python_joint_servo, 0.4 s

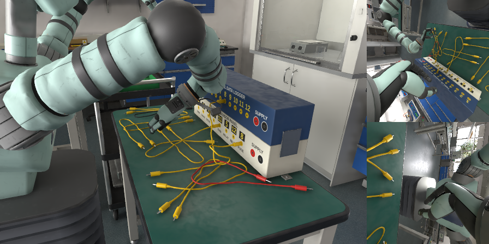R joints 127 51 -117 100 -46 103 -32, 375 -78 150, -30 57 -76, -87 -49 -2, 8, tips 13 25 105, 13 54 105, 6 37 63. L joints 151 83 -94 98 154 -96 -27, 469 219 433, 55 27 -79, 0 95 33, 8, tips 12 -25 104, 13 -54 105, 6 -37 63. Torso joints 177. Base. Camera 218 -733 458, 31 87 -39, 94 -34 -1
right.servo_j([2.216, 0.889, -2.047, 1.738, -0.808, 1.802, -0.566])
right.gripper.move(0.008)
right.move_thumb(0.013, 0.025, 0.105)
right.move_index(0.013, 0.054, 0.105)
right.move_middle(0.006, 0.037, 0.063)
left.servo_j([2.637, 1.456, -1.647, 1.713, 2.694, -1.682, -0.463])
left.gripper.move(0.008)
left.move_thumb(0.012, -0.025, 0.104)
left.move_index(0.013, -0.054, 0.105)
left.move_middle(0.006, -0.037, 0.063)
torso.move(0.177)
base.move(0.000, 0.000, 0.000)

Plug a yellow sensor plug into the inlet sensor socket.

right.servo_j([2.181, 0.743, -2.049, 1.647, -0.998, 1.957, -0.834])
right.move_index(0.013, 0.054, 0.106)
right.move_middle(0.005, 0.037, 0.062)
left.servo_j([2.643, 1.455, -1.646, 1.709, 2.699, -1.689, -0.460])
left.move_thumb(0.012, -0.024, 0.105)
left.move_middle(0.005, -0.037, 0.062)
torso.move(0.176)
